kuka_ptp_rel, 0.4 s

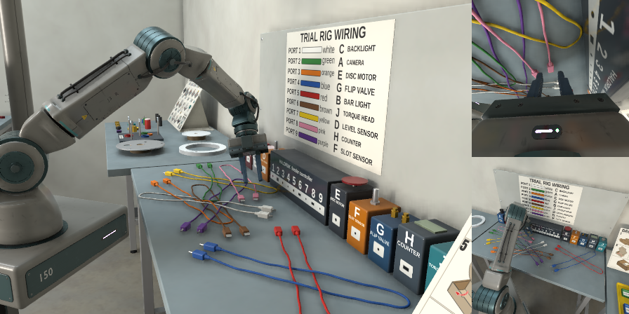R joints -43 49 27 77 -47 81 158, 438 434 905, 29 -42 -86, 94 30 17, 30. Torso joints 474. Base. Camera 768 -618 1237, -33 91 -24, 94 34 0

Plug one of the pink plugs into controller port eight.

PTP_REL {A1 0.50, A2 0.49, A3 -0.06, A4 -0.03, A5 0.17, A6 -0.22, A7 -0.63}
